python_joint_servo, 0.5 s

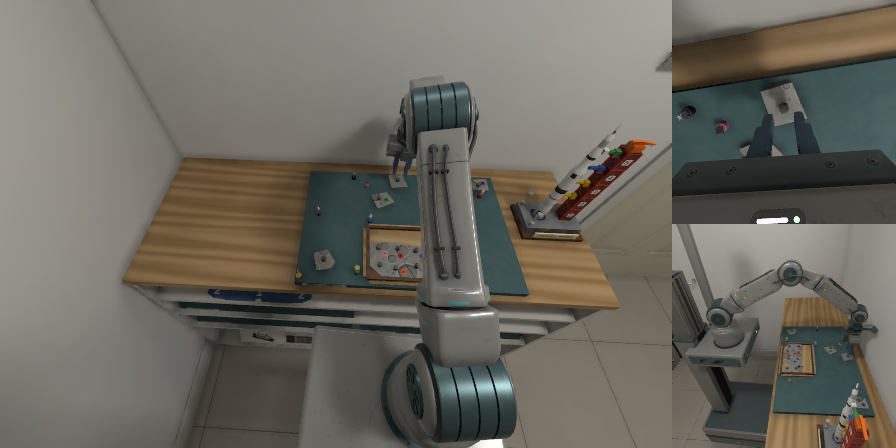R joints -9 57 -13 70 14 54 -5, 700 22 79, -1 1 -100, -2 -100 -1, 24. Torso joints 535. Base. Camera -4 158 756, 57 6 -82, 10 -99 0
arm.servo_j([-0.156, 1.002, -0.226, 1.225, 0.242, 0.946, -0.093])
arm.gripper.move(0.024)
torso.move(0.535)
base.move(0.000, 0.000, 0.000)

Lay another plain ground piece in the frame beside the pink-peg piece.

arm.servo_j([-0.154, 1.007, -0.221, 1.213, 0.238, 0.947, -0.109])
